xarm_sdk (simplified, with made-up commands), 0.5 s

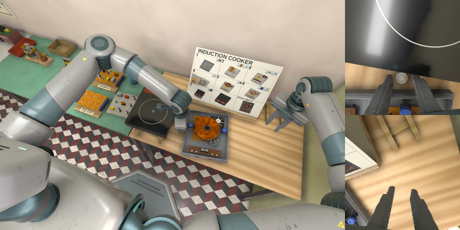R 610 -497 129, -1 0 -100, -45 -89 0, 33. L 495 -110 24, 6 3 -100, 92 40 7, 39. Base. Camera 146 -251 828, 43 22 -87, 40 -92 -3
right.set_servo_cartesian([610.4, -497.4, 129.5, 179.8, 0.4, -26.7])
right.set_gripper_position(218)
left.set_servo_cartesian([495.2, -109.6, 23.9, 176.1, 0.0, 113.5])
left.set_gripper_position(259)
base.move(0.0, 0.0, 0.0)

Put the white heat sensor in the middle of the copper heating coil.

right.set_servo_cartesian([610.3, -497.4, 129.5, 179.8, 0.4, -26.7])
left.set_servo_cartesian([494.7, -109.7, 23.1, 176.0, -0.1, 113.5])
left.set_gripper_position(209)
